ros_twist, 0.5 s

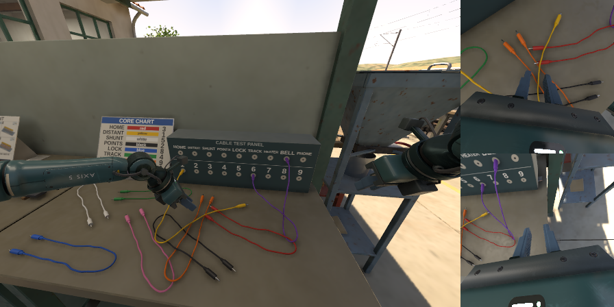R 480 -285 226, 58 9 -81, 17 -99 1, 26. L 514 192 83, 32 -41 -85, -78 -63 1, 26. Base. Camera 120 11 466, 90 11 -43, 12 -99 0

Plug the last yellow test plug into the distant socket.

right_twist: {linear: {x: 0.000, y: 0.000, z: 0.000}, angular: {x: 0.00, y: 0.00, z: 0.00}}
right_gripper: {position: 0.026}
left_twist: {linear: {x: 0.030, y: -0.036, z: 0.075}, angular: {x: -0.20, y: -0.18, z: 0.02}}
left_gripper: {position: 0.026}
cmd_vel: {linear: {x: 0.000, y: 0.000}, angular: {z: 0.000}}
